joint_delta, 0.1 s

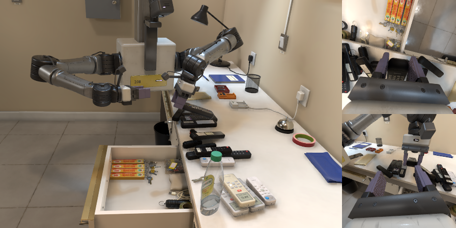R joints 106 54 -110 104 13 49 -112, 498 -131 355, -11 99 -3, 97 11 21, 70. L joints 122 18 -118 87 137 -62 134, 541 4 311, -5 -34 -94, -99 15 -1, 46. Torso joints 119. Camera 1651 -418 793, -86 31 -41, 31 95 5

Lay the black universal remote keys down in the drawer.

R471495518512536461481500 L489537547498547513474490 T499
